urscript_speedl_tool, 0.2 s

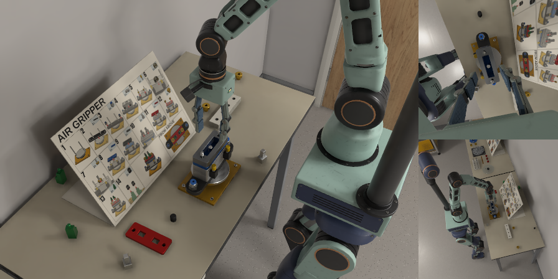R 17 850 860, 0 100 0, -87 0 50, 59. Base. Camera 1054, 1 72 69, 100 -1 0

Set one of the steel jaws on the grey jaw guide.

speedl(in_tool([0.000, 0.000, 0.000, 0.00, 0.00, 0.00]), a=5)
rq_move(145)
set_base([-0.056, 0.050, 0.00])
